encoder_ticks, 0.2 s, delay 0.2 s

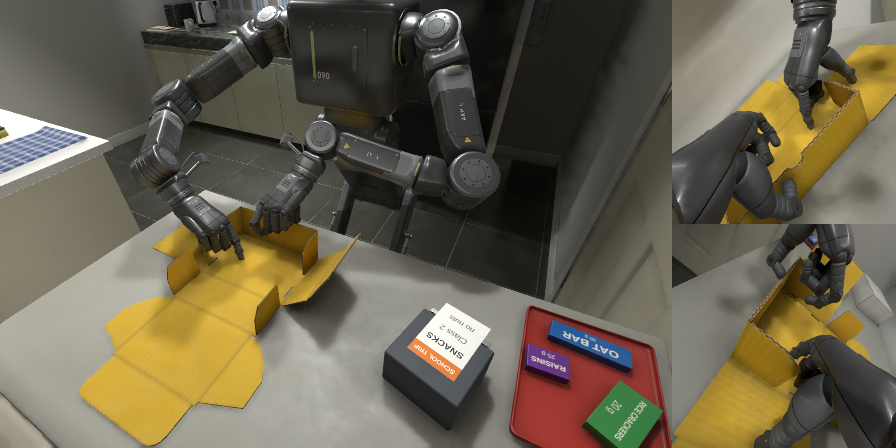R joints 59 34 -71 80 95 -62 -58, 476 -95 13, 2 1 -100, -2 100 1, 73, tips 15 -15 121, 15 103 124, 6 44 74, -10 40 66, -21 39 60. L joints 45 30 -71 122 12 -80 62, 414 26 59, 16 -5 -99, -94 29 -17, 28, tips 16 -17 106, 16 -77 108, 6 -44 74, -10 -40 66, -22 -39 60. Torso joints 347. Base. Camera 860 433 537, -68 -39 -62, -48 88 -3
2719,2436,1243,2958,3133,1343,1391,73,15,-15,121,15,103,124,6,44,74,-10,40,66,-21,39,60,2564,2390,1241,3430,2189,1132,2750,28,16,-17,106,16,-77,108,6,-44,74,-10,-40,66,-22,-39,60,347,0,0,2048

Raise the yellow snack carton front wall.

2707,2430,1235,2942,3132,1341,1369,58,11,-7,123,20,92,127,6,44,74,-10,41,66,-22,39,59,2604,2376,1262,3343,2309,1158,2682,56,9,4,124,15,-97,125,6,-44,75,-10,-40,66,-21,-39,60,346,0,0,2048
